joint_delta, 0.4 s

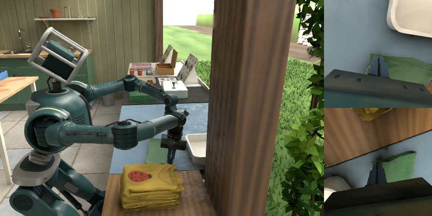R joints 95 24 -100 73 -76 89 -36, 522 -119 827, -14 2 -99, -99 9 15, 3. L joints 100 24 -107 74 106 -77 42, 551 112 829, -1 -10 -100, -8 -99 10, 4. Torso joints 264. Base. Camera 403 -1181 1454, 7 94 -33, 100 -8 -1

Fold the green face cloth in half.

R500500500501500500500510 L499501500501499500495515 B500500500
